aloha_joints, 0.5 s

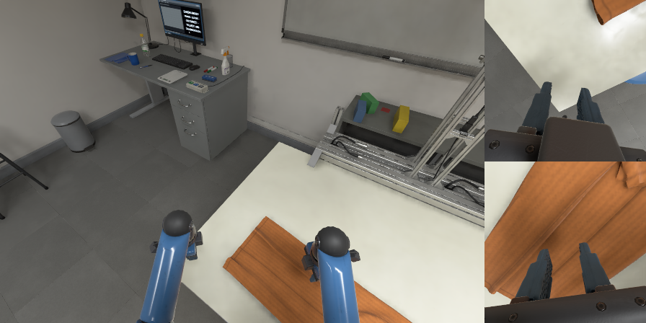R joints 1 -9 124 0 -112 -102, 373 -222 121, 5 -1 -100, -98 -18 -5, 38. L joints -8 -1 113 -1 -106 -72, 443 170 112, 12 0 -99, -98 -18 -11, 37. Torso joints 697. Base. Head 0 45. Camera 112 0 875, 71 0 -71, 0 -100 0
[-0.136, -0.014, 1.974, -0.019, -1.844, -1.260, 0.39, 0.018, -0.165, 2.159, -0.007, -1.947, -1.775, 0.40, 0.697, 0.000, 0.000, 0.000, -0.001, 0.787]

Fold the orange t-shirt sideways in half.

[-0.289, 0.019, 1.881, -0.026, -1.840, -0.824, 0.42, -0.071, 0.110, 1.807, -0.005, -1.917, -1.967, 0.44, 0.697, 0.000, 0.000, 0.000, -0.001, 0.787]
